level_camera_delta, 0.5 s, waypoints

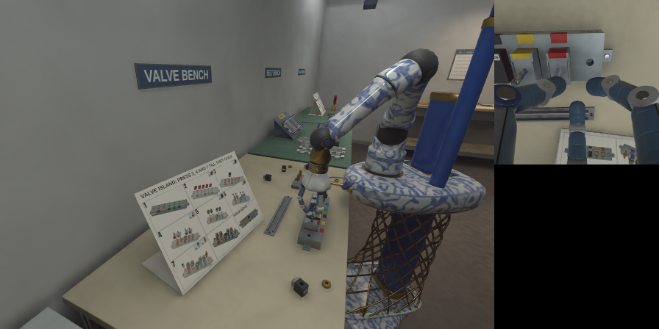R 228 443 667, 0 100 0, -81 0 -58, 23, tips 0 -21 146, 16 10 146, -15 10 146. Base. Camera 565, 0 38 92, 100 -1 0

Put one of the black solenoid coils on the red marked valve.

R446500370500534500516t500493501i507504501m492504500 B500500500
